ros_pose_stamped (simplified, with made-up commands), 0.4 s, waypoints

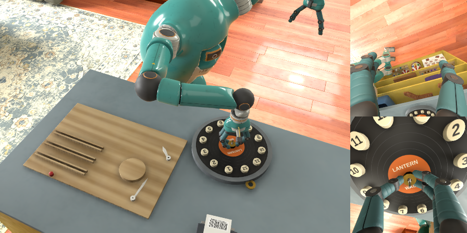R 517 -286 42, 0 0 -100, -69 -72 0, 16, tips 0 -17 144, 12 16 146, -12 17 146. L 371 382 185, 0 0 -100, 100 -2 0, 126, tips 0 75 145, 12 -74 147, -12 -74 146. Base. Camera 870 -916 986, -48 45 -75, 69 73 0
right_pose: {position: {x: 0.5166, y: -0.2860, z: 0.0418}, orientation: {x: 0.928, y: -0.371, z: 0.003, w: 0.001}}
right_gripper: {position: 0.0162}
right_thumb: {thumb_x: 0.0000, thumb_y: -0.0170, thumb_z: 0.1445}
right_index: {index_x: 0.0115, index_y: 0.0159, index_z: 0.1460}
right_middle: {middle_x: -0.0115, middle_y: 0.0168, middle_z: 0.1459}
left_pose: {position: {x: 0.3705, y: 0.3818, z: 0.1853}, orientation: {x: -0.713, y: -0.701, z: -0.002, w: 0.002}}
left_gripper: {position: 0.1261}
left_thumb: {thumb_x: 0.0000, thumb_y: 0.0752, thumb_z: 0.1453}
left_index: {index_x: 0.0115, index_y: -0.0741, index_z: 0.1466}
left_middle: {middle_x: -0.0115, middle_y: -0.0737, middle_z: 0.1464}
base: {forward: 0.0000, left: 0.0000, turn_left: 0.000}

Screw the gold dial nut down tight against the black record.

right_pose: {position: {x: 0.5160, y: -0.2870, z: 0.0397}, orientation: {x: 0.658, y: -0.753, z: -0.001, w: 0.001}}
right_gripper: {position: 0.0018}
right_thumb: {thumb_x: 0.0000, thumb_y: 0.0138, thumb_z: 0.1273}
right_index: {index_x: 0.0115, index_y: -0.0096, index_z: 0.1343}
right_middle: {middle_x: -0.0115, middle_y: -0.0077, middle_z: 0.1353}
left_pose: {position: {x: 0.3703, y: 0.3817, z: 0.1856}, orientation: {x: -0.713, y: -0.701, z: -0.002, w: 0.001}}
left_index: {index_x: 0.0115, index_y: -0.0733, index_z: 0.1462}
left_middle: {middle_x: -0.0115, middle_y: -0.0737, middle_z: 0.1463}
base: {forward: 0.0000, left: -0.0001, turn_left: 0.000}
